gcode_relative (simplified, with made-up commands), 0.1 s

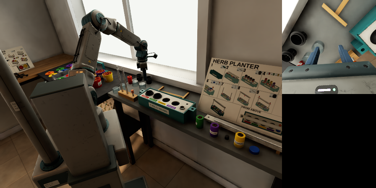R 469 -387 111, 0 0 -100, -97 25 0, 54. Base. Camera -617 -125 624, 85 -17 -50, -27 -95 -14

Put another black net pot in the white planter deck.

G91 G1 X23.6 Y0.8 Z-0.7 A-0.1 B-0.2 C2.3 S53.8
